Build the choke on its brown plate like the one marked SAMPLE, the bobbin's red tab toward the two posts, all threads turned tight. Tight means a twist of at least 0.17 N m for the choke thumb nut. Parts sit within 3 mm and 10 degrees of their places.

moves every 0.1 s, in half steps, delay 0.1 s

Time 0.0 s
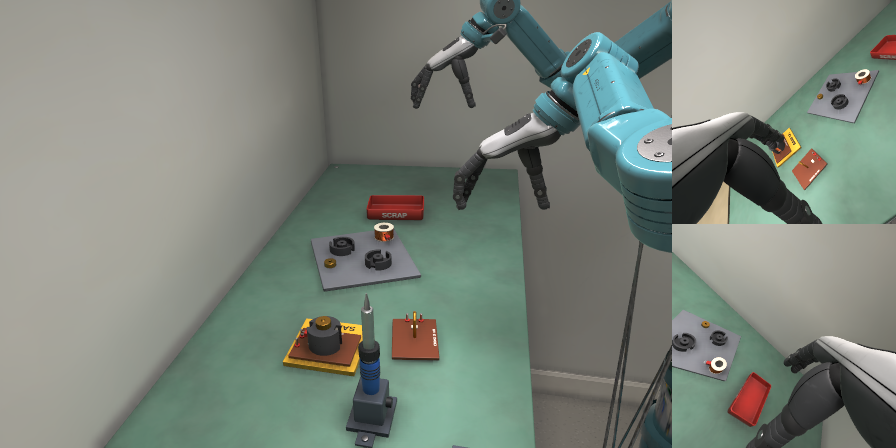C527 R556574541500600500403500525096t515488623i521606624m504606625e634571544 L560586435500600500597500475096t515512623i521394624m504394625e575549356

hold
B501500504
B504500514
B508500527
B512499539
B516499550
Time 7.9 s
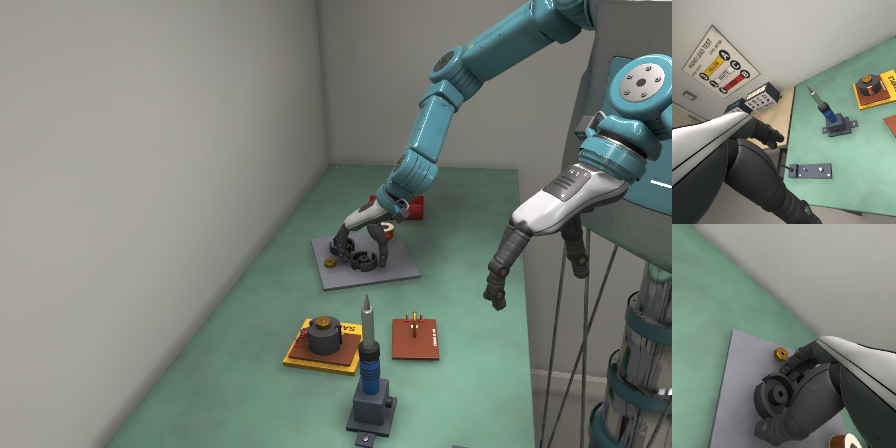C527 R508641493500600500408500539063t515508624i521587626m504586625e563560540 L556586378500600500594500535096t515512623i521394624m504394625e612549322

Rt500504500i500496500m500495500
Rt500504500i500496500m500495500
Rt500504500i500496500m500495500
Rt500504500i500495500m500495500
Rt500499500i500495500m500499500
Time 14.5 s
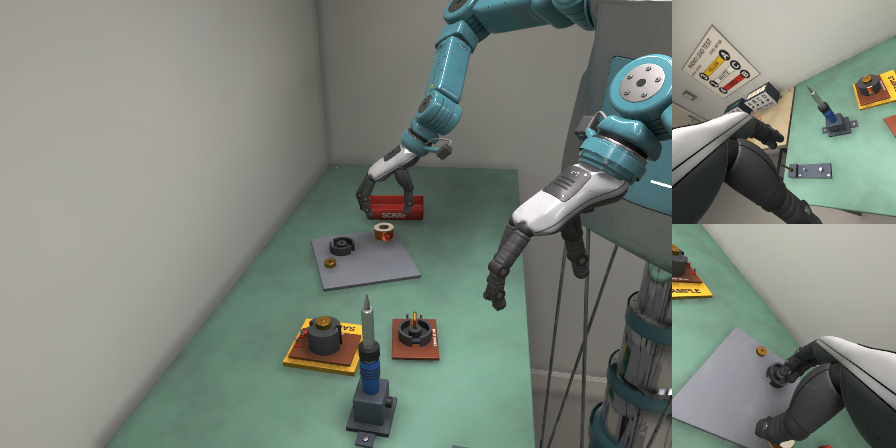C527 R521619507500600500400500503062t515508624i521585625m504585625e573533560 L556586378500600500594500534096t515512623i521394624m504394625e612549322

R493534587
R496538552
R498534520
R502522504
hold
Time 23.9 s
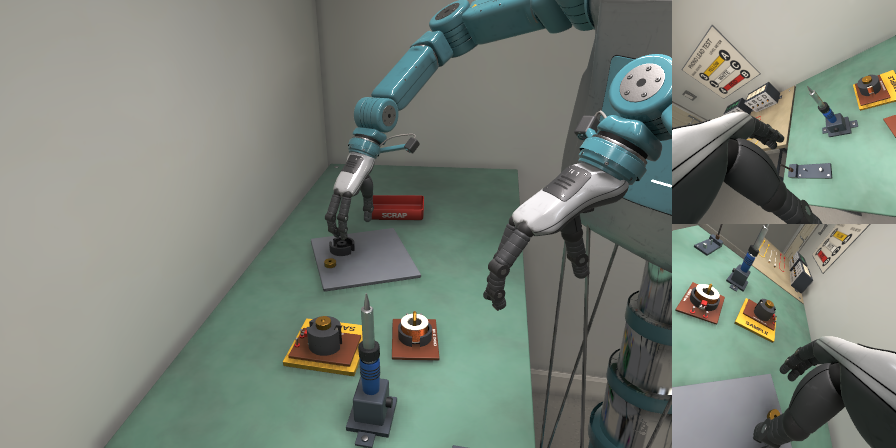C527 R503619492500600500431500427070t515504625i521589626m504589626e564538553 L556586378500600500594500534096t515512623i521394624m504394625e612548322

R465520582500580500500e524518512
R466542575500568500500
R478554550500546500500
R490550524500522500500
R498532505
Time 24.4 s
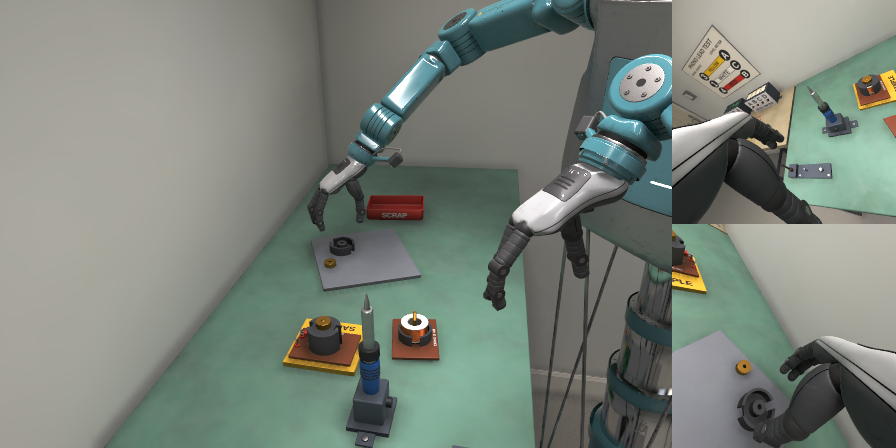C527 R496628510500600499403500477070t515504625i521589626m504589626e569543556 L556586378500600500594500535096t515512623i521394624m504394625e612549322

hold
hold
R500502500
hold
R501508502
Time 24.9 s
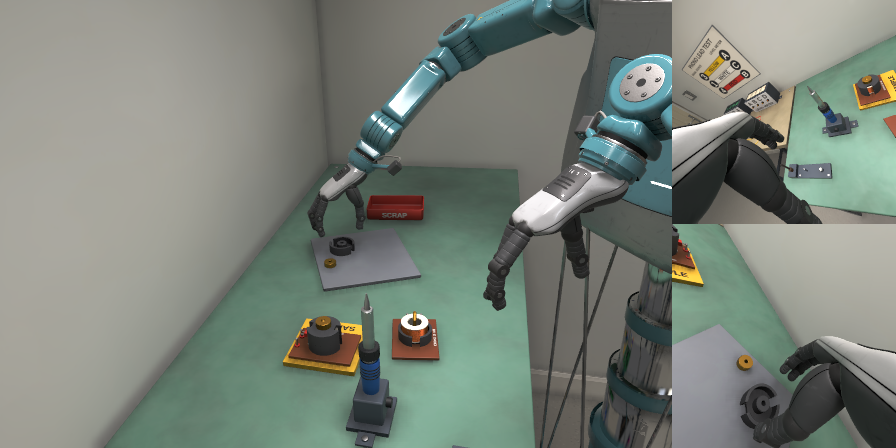C527 R496631510500600500403500478070t515504625i521589626m504589626e569546554 L556586378500600500594500535096t515512623i521394624m504394625e612549322

R501518502503500501500
R500534500
R500546500
R502544499
R502530499
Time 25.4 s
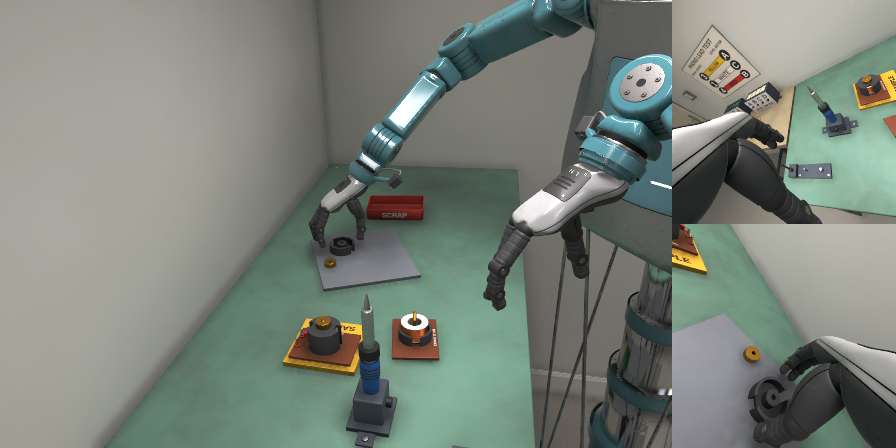C527 R496639510500600501403500478070t515504625i521589626m504589626e569550552 L556586378500600500594500535096t515512623i521394624m504394625e612549322

R500514500
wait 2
Rm500499500 Lt500499500i500501500m500501500
Rt500504500i500496500m500495500 Lt500494501i500506501m500507500
Lt500489501i500511501m500512500
Rt500504500i500496500m500495500 Lt500487501i500513501m500512500
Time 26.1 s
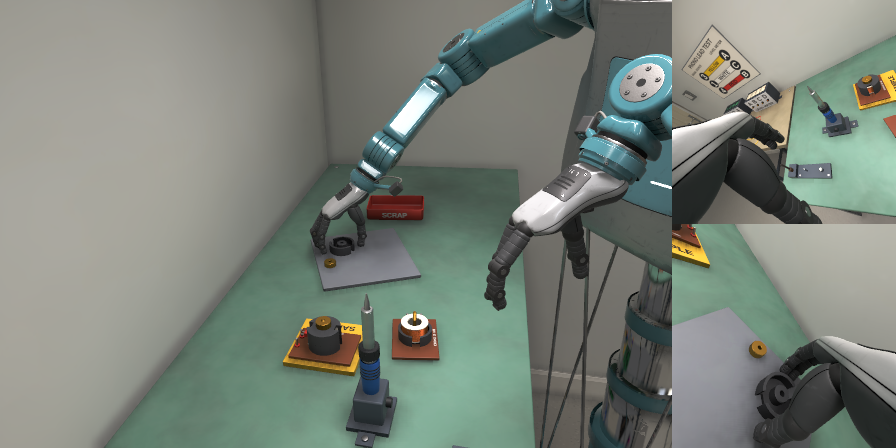C527 R496641510500600501403500478068t515505625i521588626m504588626e569553551 L556586378500600500594500535096t515510624i521397625m504396625e612549322

Rt500504500i500496500m500495500 Lt500494500i500505500m500505500
Rt500504500i500496500m500495500 Lt500495500i500504500m500505500
Rt500504500i500496500m500495500 Lt500496500m500502500
Rt500504500i500495500m500494500 Lt500498500i500500499m500501500
Rt500504500i500495500m500494500 Li500501500m500501500
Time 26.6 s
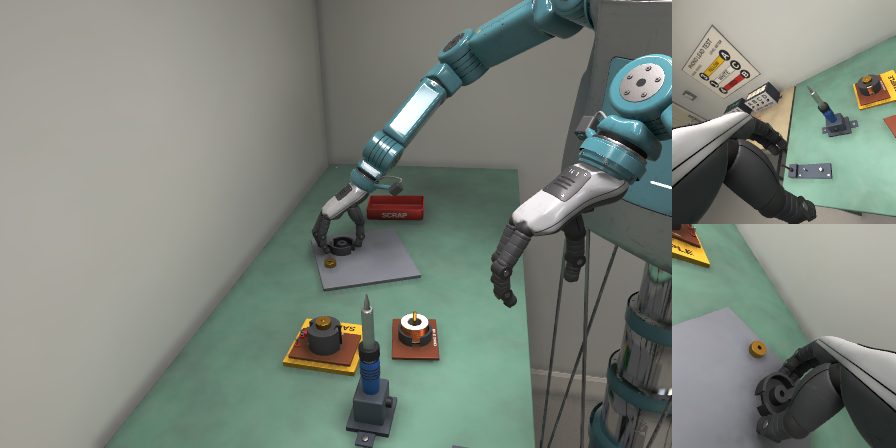C527 R496641510500600501403500478055t515511625i521582626m504580626e569553551 L556586378500600500594500535074t515497624i521409626m504408625e612549322

Rt500499500i500495500m500499500
Rt500502500i500499500m500499500
Rt500510499i500495499m500497499 Lm500501500
Rt501518498i499492499m500494498
Rt501520497i499489498m500493498
Rt501520497i499487498m500492498
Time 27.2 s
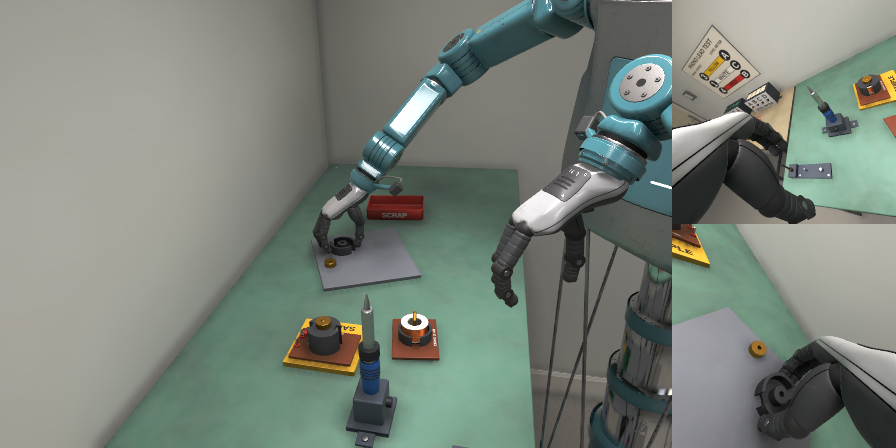C527 R496641510500600501403500478049t515513624i521578625m504577625e569553551 L556586378500600500594500535072t516497624i521410625m504409625e612549322

R500494500t501520497
R500486500m501492498
R498456501
R499420498
R505396491491512499500
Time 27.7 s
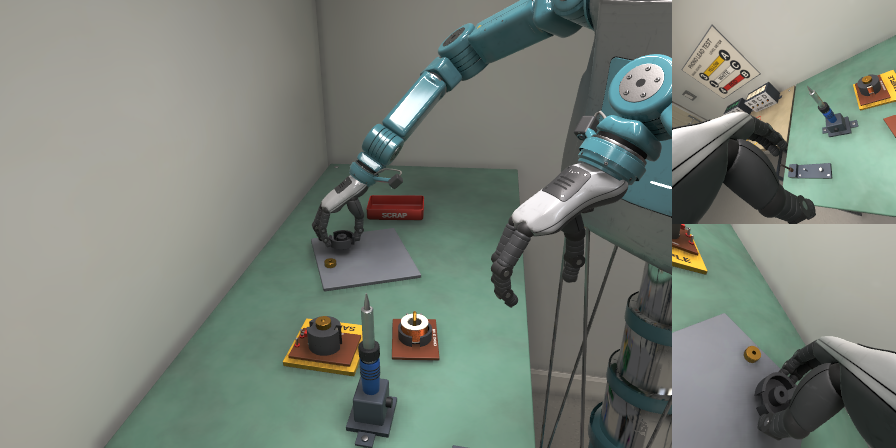C527 R496635511500600501402500478049t515513624i521578625m504577625e569550552 L556586378500600500594500535072t516497624i521410625m504409625e612549322

R513394479480528498500
R523408462467544494500
R530426446457556490500
R536442435452562483500
R540456429451562477500
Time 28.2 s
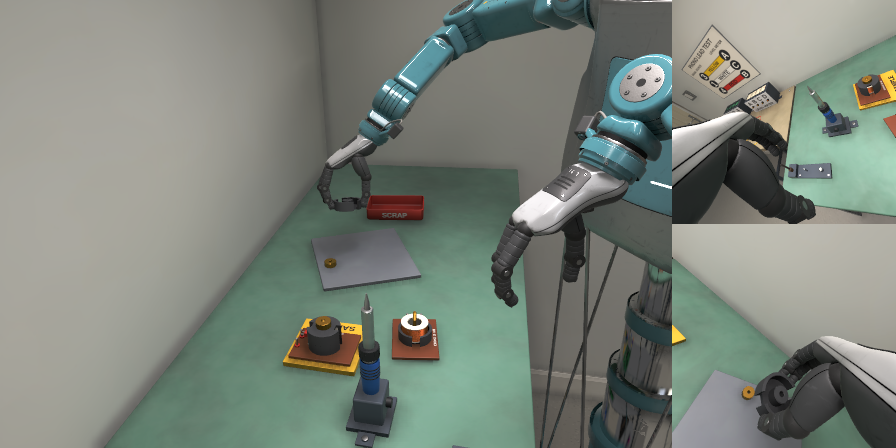C527 R501611500500597474401504513049t515513624i521578625m504577625e572537559 L556586378500600500594500535072t516497624i521410625m504409625e612549322

R541462427452560473500
R542464424451558466500e490510491
R542464424451556462500 L492498506506500500500
R542464424452552457500 L479494511515500500500
R540464425451548451500 L465492515539500501500
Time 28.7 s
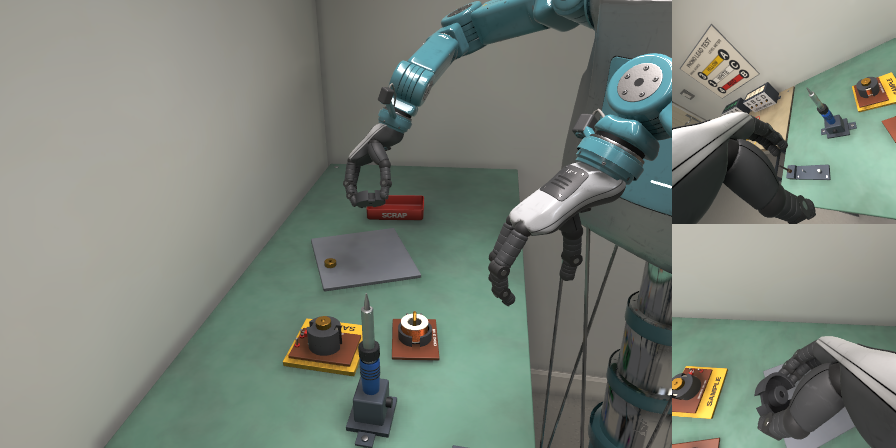C527 R513600478501575434428546552049t515513624i521578625m504577625e571539558 L554585379500600503594499534072t516497624i521410625m504409625e612549322

R539464423452542447500 L456492519565500501500
R543466421453536444500 L453492517582500500500
R543466421452532442500 L451492518590500502500
R541466422451528440500 L452494525594500502500
R540468420452522438500 L453496533594498502500
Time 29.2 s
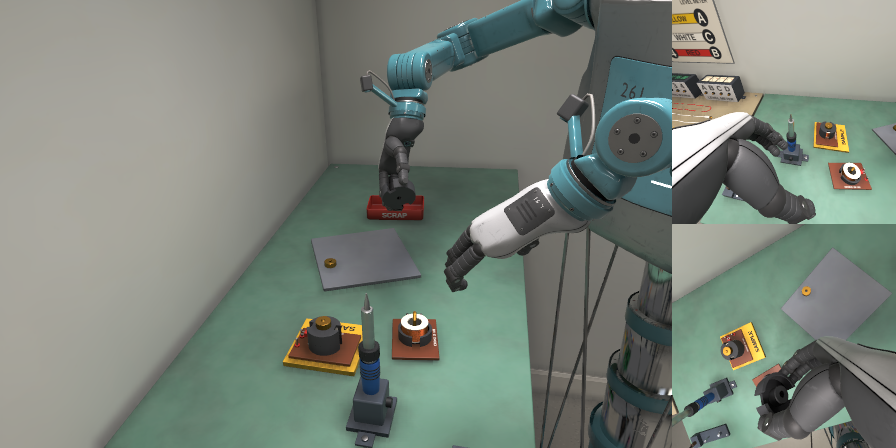C527 R524589456501538408482591537049t515513624i521578625m504577625e568546553 L543583387501577563594477526072t516497624i521410625m504409625e622553319

R536472416454514437500 L460498539594498502500
R533476408457508440500 L467502544594498502500
R526480402467504457500 L472506564579496502500
R519484399481502475500 L481506588556496500500
R510490416491500489500 L492502590532498500500e484542554
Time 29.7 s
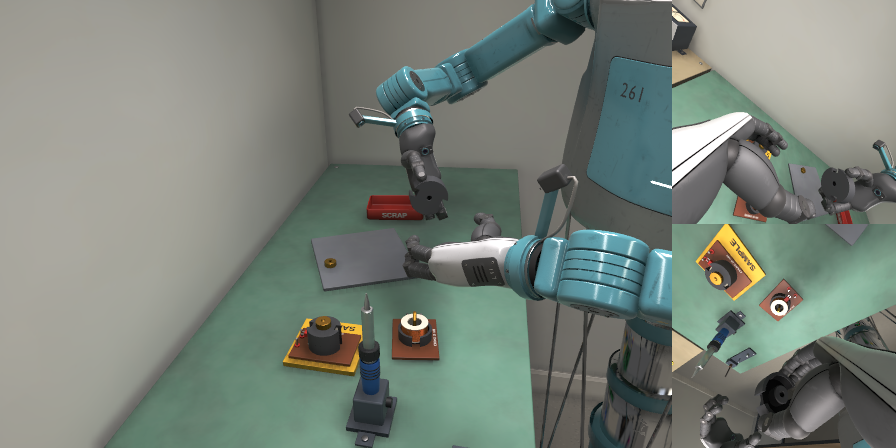C527 R532581432501502400531595502049t515513624i521578625m504577625e564561541 L533580402500510600594466504072t516497624i521410625m504409625e626570330

R504498442 L497500571e484516528
R500500470 L500498546503500501500e486504514
L501500528
R500500500 L502502514
L500500506
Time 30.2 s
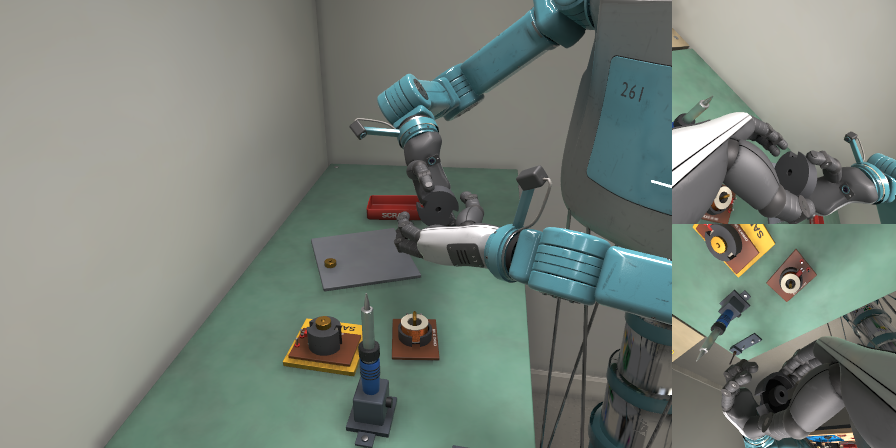C527 R533580421501500400534594500049t515513624i521578625m504577625e560566530 L533580417500500600594466500072t516497624i521410625m504409625e622576338

hold
hold
Lt500499500i500501500m500501500
Lt500495500i500505500m500505500
hold
Lt500495500i500505500m500505500
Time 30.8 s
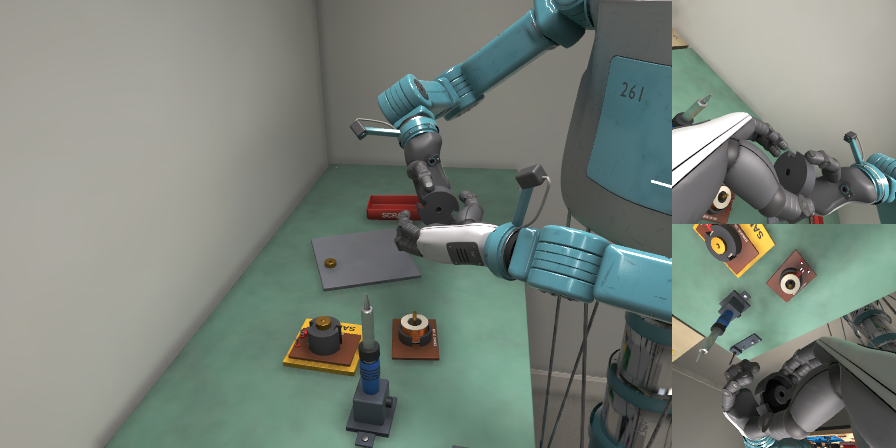C527 R533580421501500400534594500049t515513624i521578625m504577625e560566530 L533580417499500600594466500067t516494624i521413625m504412625e622576338

Lt499495500i500505500m500505500
Li500505500m500505500
Lt500496500i500505500m500505500
Lt500501500i500505500m500505500
Li500505500m500505500
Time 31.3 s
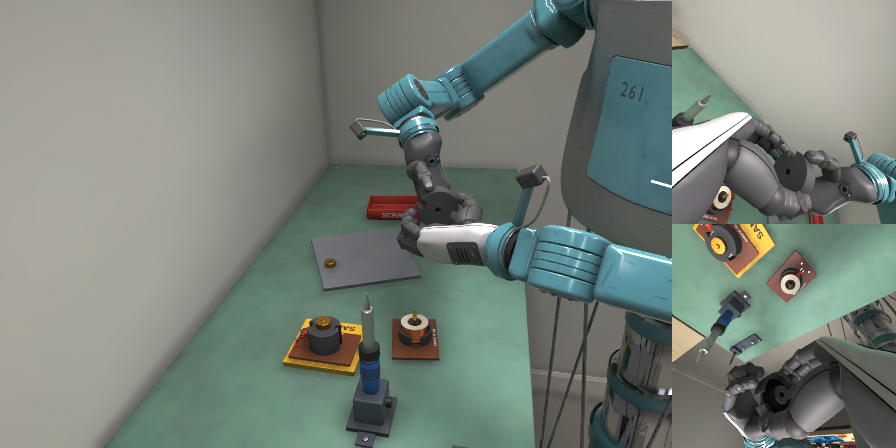C527 R533580421501500400534594500049t515513624i521578625m504577625e560566530 L533580417500500600594466500055t515490624i521420625m504420625e622576338

Li500505500m500505500
Li500502500m500505500
Li500499500m500505500
Lt500493500i500504500m500501500
Lt501486499i500508499m500503499
Lt501479498i500513498m500505498
Lm500506498
Lt501480497i499514497m500508498
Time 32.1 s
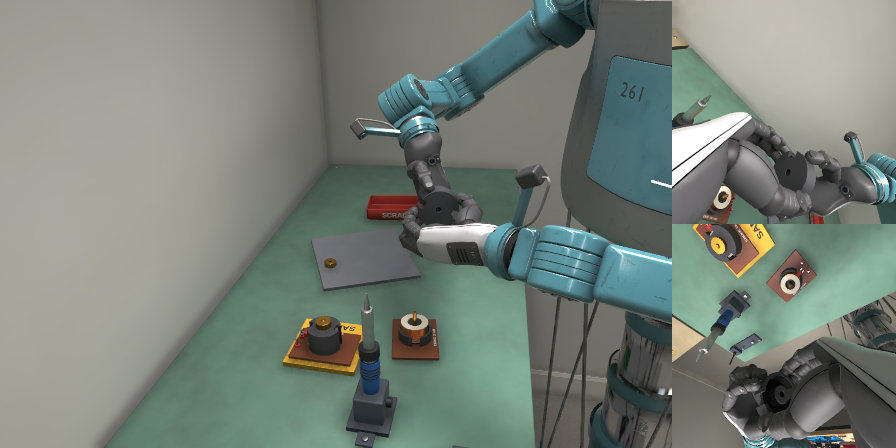C527 R533580421501500400534594500049t515513624i521578625m504577625e560566530 L533580417499500600594466500049t515489624i521424626m504425625e622576338

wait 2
Rt500513499i500492499m500495499
R500500500501500502500t500503500i500498500m500499500
Rt500499500i500501500m500501500
R501498502500500500500t500499500i500502500m500502500
R500498506t500498500i500502500m500502500 L501500493
R499500518t500498500i500502500m500502500 L500504485498500501500
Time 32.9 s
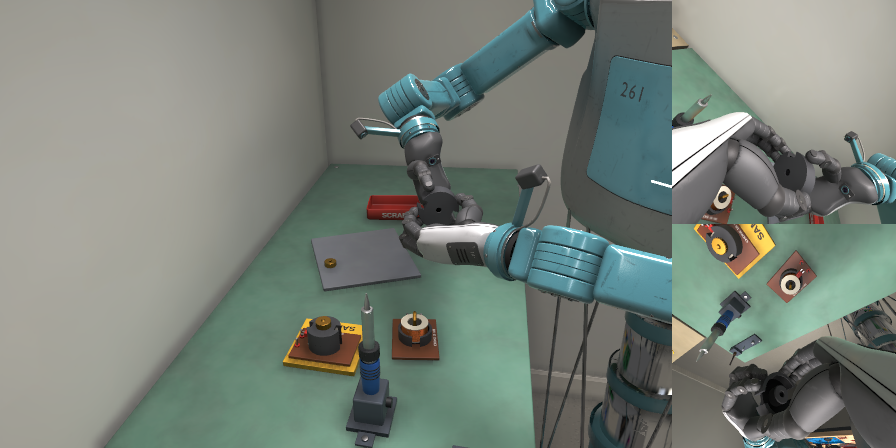C527 R533580421501500400534594500052t515512625i521580626m504579626e560566530 L533580417499500600594466500049t515489624i521425625m504425625e622576338

R495504545t500494500i500506500m500508500 L494524481490500508500
R491508573502500506500i499508500m500510500 L489546485479500517500
R481514588515498526500i500505500m500507500 L490548506457506533500
R472520588527496549500t500499500m500502500 L491540525439510545500
R465526573533492564500 L490536534430518551500
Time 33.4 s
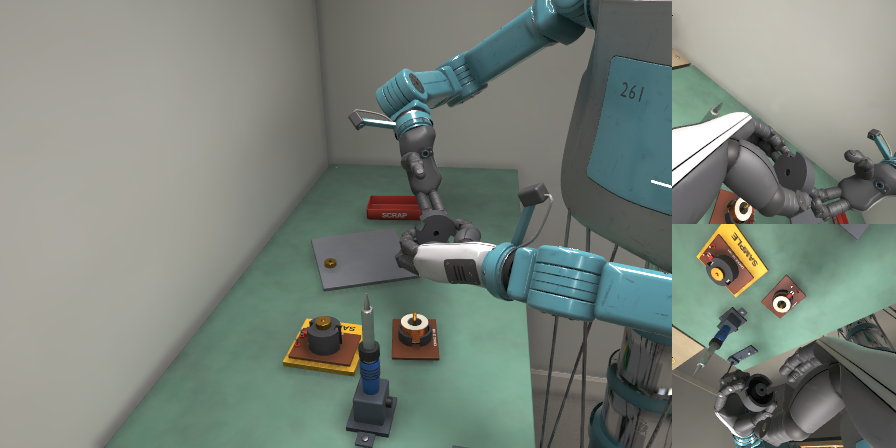C527 R531582435501505400526596505067t515506625i521588626m504588626e564560541 L531589415500517599598479503049t515489624i521425625m504425625e622576339

R466526558538486571500 L489536537430524551500
R463526550539480573500 L490536539431530546500
R462526549539476573500 L490536539429536543500
R462528549540470570500 L491538541428542536500
R461528547541466567500 L493540540430546529500e428458530
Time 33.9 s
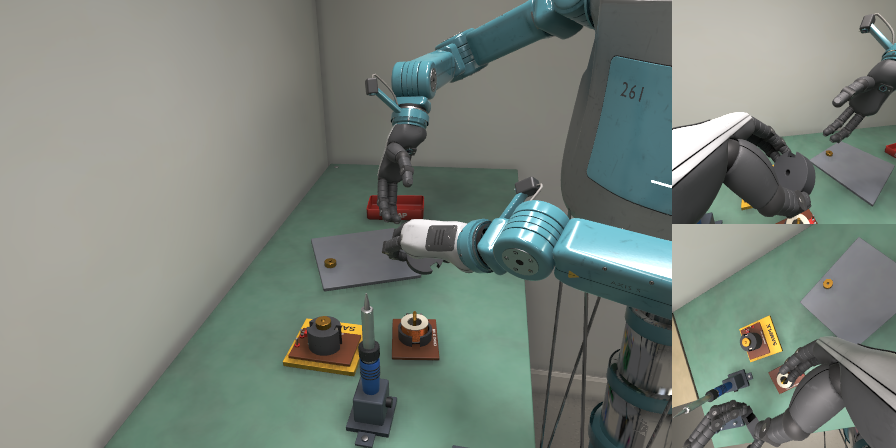C527 R522590452501539408461585535067t515506625i521588626m504588626e567551550 L529601423500573568595520478049t515489624i521425625m504425625e610571342

R461528547540460564500 L491544536430550525500
R463528546538456560500 L492548532432552518500
R464528548539452557500 L494560528441546509500
R464530548539446553500 L497570523454536504500
R463530546540442548500 L499564513473520503500
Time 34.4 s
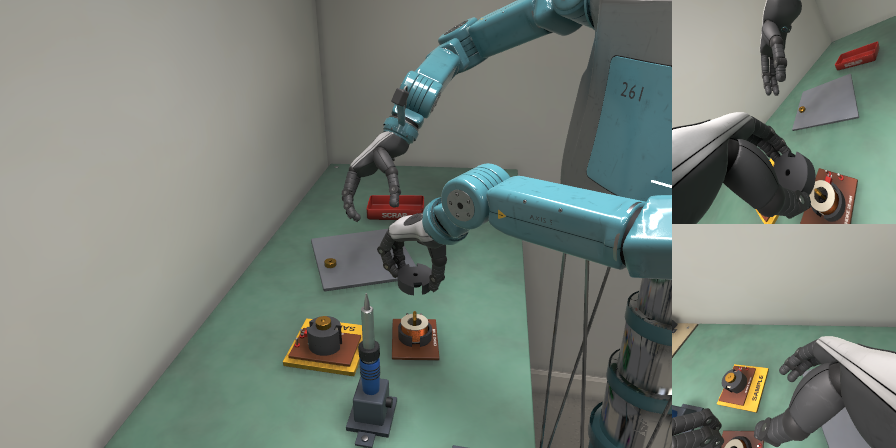C527 R511599465501571429411533531067t515506625i521588626m504588626e569546554 L527615431500599512570508429049t515489624i521425625m504425625e592561355

R462528544540440544500 L500544504
R462528544540436539500 L502524499
R462530544540434533500
R467528540535440527500e478474494
R472524536530446520500
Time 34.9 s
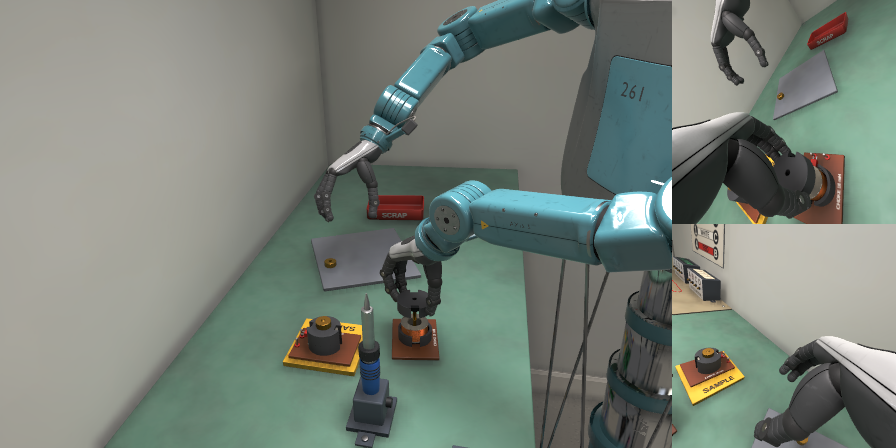C527 R501608478501592461403492479067t515506625i521588626m504588626e568541555 L527626432500600500563500422049t515489624i521425625m504425625e590562362

R473522533530448516500
R476526530529450512500
R477528527525452509500
R478532526525452507500
R478554526522458506500
